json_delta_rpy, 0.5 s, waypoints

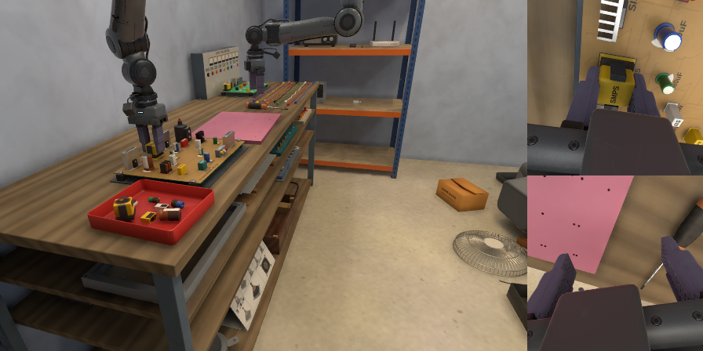R 372 -178 876, 1 0 -100, 73 -68 1, 94. L 374 415 812, -1 0 -100, -98 -21 1, 33. Base. Camera -332 1027 1127, 45 -79 -43, -88 -48 -3

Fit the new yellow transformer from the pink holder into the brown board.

{"right": {"position": {"x": 0.1, "y": -0.1, "z": 0.0}, "rotation": {"roll": -0.1, "pitch": 0.0, "yaw": 0.0}}, "left": {"position": {"x": 0.1, "y": 0.1, "z": -5.8}, "rotation": {"roll": -0.1, "pitch": 0.0, "yaw": 0.5}, "grip": 0.49}, "base": {"forward": 0.0, "left": -0.1, "turn_left": 0.0}}
